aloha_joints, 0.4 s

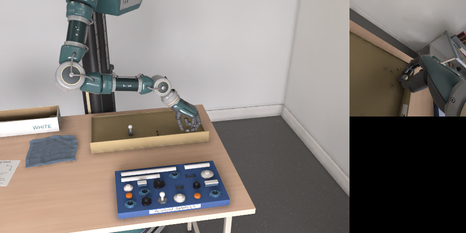R joints 9 37 -52 103 17 -44 21, 403 -52 794, -1 1 -100, 82 57 0, 22, tips 15 28 125, 24 65 125, 6 66 125, -10 40 66, -22 39 60. Torso joints 840. Base. Camera 1059 -1209 1600, -46 74 -49, 85 52 0
[0.160, 0.640, -0.910, 1.799, 0.304, -0.773, 0.367, 0.23, 0.015, 0.028, 0.125, 0.024, 0.065, 0.125, 0.006, 0.066, 0.125, -0.010, 0.040, 0.066, -0.022, 0.039, 0.060, 0.840, 0.000, 0.000, 0.000]

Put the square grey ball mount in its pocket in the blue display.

[0.157, 0.635, -0.912, 1.781, 0.299, -0.757, 0.364, 0.23, 0.015, 0.028, 0.125, 0.024, 0.065, 0.125, 0.006, 0.066, 0.125, -0.010, 0.040, 0.065, -0.021, 0.039, 0.060, 0.840, 0.000, 0.000, 0.000]
